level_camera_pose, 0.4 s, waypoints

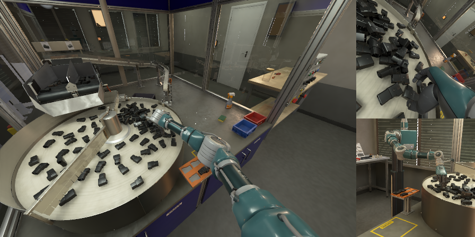R -91 560 605, 0 100 0, 25 0 97, 46, tips 15 16 125, 24 78 125, 6 77 125, -10 41 66, -21 39 60. Base. Camera 1537, 0 60 80, 100 0 0
R477640401500600500525500597046t500500500i500500500m500500500r500500500l500500500 B500500500

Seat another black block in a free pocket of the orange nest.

R477645401500600500525500597033t500507499i499495500m500496499r500500499l501500500
